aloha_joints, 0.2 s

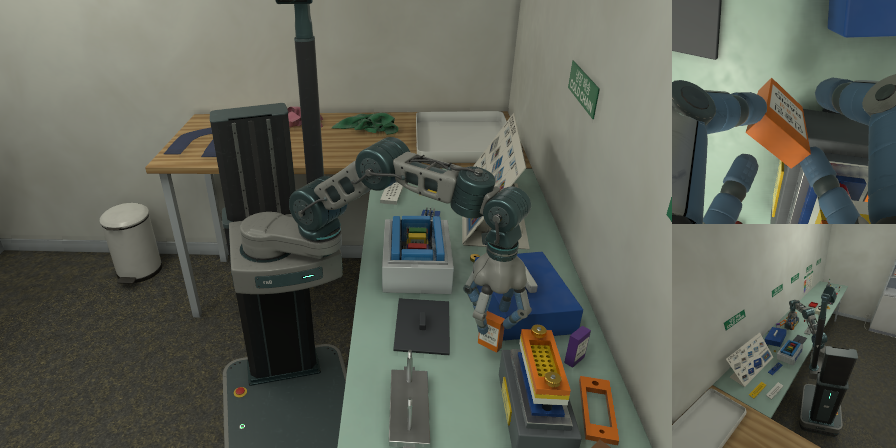R joints -57 18 44 58 -1 79 3, 535 451 988, 0 0 -100, 80 60 0, 43, tips 0 -30 158, 44 0 160, 0 31 157, -44 0 160. Torso joints 592. Base. Camera 1384 -17 1789, -85 14 -52, 19 98 -5
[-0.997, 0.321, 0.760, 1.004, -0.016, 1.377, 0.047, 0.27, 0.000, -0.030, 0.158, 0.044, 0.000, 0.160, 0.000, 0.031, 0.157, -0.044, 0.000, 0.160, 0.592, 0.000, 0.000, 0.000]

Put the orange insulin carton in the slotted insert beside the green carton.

[-1.049, 0.350, 0.640, 1.151, -0.013, 1.350, 0.024, 0.17, 0.000, -0.022, 0.155, 0.058, 0.000, 0.161, 0.001, 0.018, 0.152, -0.057, 0.000, 0.161, 0.592, 0.000, 0.000, 0.000]
